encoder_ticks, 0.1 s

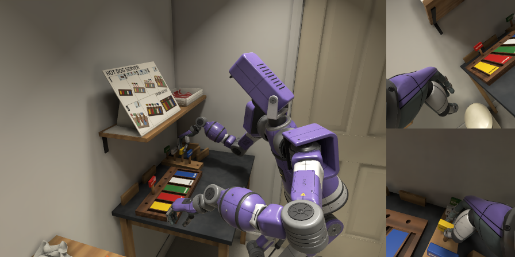R joints 31 40 40 90 48 -81 7, 452 -549 118, 18 30 -94, 86 -51 0, 8, tips 16 32 124, 25 56 125, 5 56 125, -13 55 122. L joints 102 66 -95 124 36 -37 53, 505 147 142, 22 -13 -97, -84 48 -26, 25, tips 15 -27 124, 21 -67 125, 4 -67 126, -13 -67 122. Torso joints 425. Base. Camera 523 907 792, -9 -94 -34, -99 11 -2
2403,2498,2500,3075,2589,1131,2129,8,16,32,124,25,56,125,5,56,125,-13,55,122,3211,2795,970,3455,2452,1622,2648,25,15,-27,124,21,-67,125,4,-67,126,-13,-67,122,425,0,0,2048

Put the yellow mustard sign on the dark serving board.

2408,2506,2501,3081,2592,1118,2137,0,19,63,110,20,38,118,4,50,122,-12,51,121,3211,2795,970,3455,2452,1622,2648,25,15,-27,124,21,-66,125,4,-66,125,-13,-67,122,425,0,0,2048
